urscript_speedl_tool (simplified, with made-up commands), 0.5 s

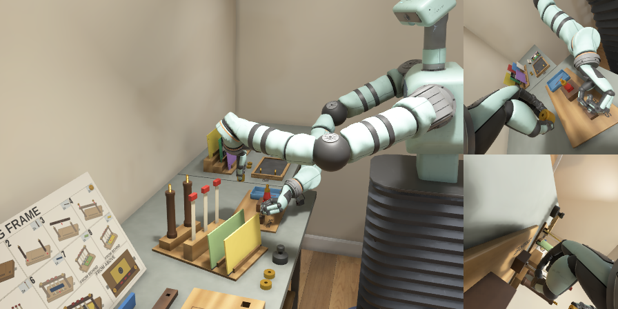R 90 645 1297, -94 35 4, -4 0 -100, 0, tips 14 32 91, 16 44 92, 6 36 62. L 28 525 1292, 0 100 0, -13 0 -99, 16, tips 13 -25 105, 17 -55 106, 3 -53 105. Base. Camera 695, 0 33 94, 100 0 0

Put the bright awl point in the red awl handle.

right: speedl(in_tool([-0.052, -0.003, -0.020, 0.00, 0.00, 0.00]), a=5)
right: rq_move(254)
right: set_thumb([0.002, 0.007, -0.003])
right: set_index([0.001, -0.006, -0.005])
right: set_middle([0.000, 0.000, -0.011])
left: speedl(in_tool([0.000, 0.000, 0.000, 0.00, 0.00, 0.00]), a=5)
left: rq_move(252)
left: set_thumb([0.000, 0.000, 0.000])
left: set_index([0.000, 0.000, 0.000])
left: set_middle([0.000, 0.000, 0.000])
set_base([0.000, 0.000, 0.000])
